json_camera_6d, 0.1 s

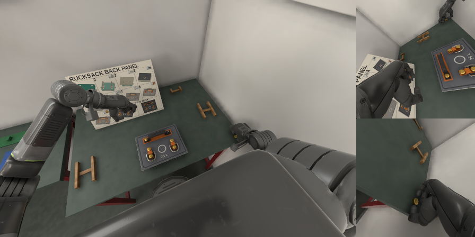R 328 104 681, 25 49 84, -31 -78 54, 16, tips 17 25 106, 17 69 107, 6 43 74, -10 40 66, -22 39 60. L -233 -9 546, 1 57 82, -77 53 -36, 15, tips 17 -26 106, 17 -68 108, 7 -43 74, -10 -40 66, -21 -39 60. Base. Head -23 55. Camera 1465, 0 -57 -82
{"right": {"position": [0.328, 0.104, 0.681], "rotation": [-0.918, 0.394, 0.046, -0.308, -0.781, 0.544], "gripper": 0.016, "thumb": [0.017, 0.025, 0.106], "index": [0.017, 0.069, 0.107], "middle": [0.006, 0.043, 0.074], "ring": [-0.010, 0.040, 0.066], "little": [-0.022, 0.039, 0.060]}, "left": {"position": [-0.233, -0.009, 0.546], "rotation": [0.639, 0.628, -0.444, -0.769, 0.526, -0.364], "gripper": 0.015, "thumb": [0.017, -0.026, 0.106], "index": [0.017, -0.068, 0.108], "middle": [0.007, -0.043, 0.074], "ring": [-0.010, -0.040, 0.066], "little": [-0.021, -0.039, 0.060]}, "base": [0.000, 0.000, 0.000], "head": [-0.399, 0.959]}

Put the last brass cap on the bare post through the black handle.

{"right": {"position": [0.328, 0.104, 0.681], "rotation": [-0.918, 0.393, 0.045, -0.308, -0.780, 0.545], "gripper": 0.011, "thumb": [0.018, 0.030, 0.106], "index": [0.018, 0.064, 0.107], "middle": [0.006, 0.044, 0.074], "ring": [-0.010, 0.041, 0.066], "little": [-0.022, 0.040, 0.060]}, "left": {"position": [-0.233, -0.009, 0.546], "rotation": [0.639, 0.627, -0.445, -0.769, 0.526, -0.364], "gripper": 0.015, "thumb": [0.017, -0.025, 0.106], "index": [0.017, -0.068, 0.107], "middle": [0.007, -0.044, 0.074], "ring": [-0.010, -0.040, 0.066], "little": [-0.021, -0.039, 0.060]}, "base": [0.000, 0.000, 0.000], "head": [-0.398, 0.959]}
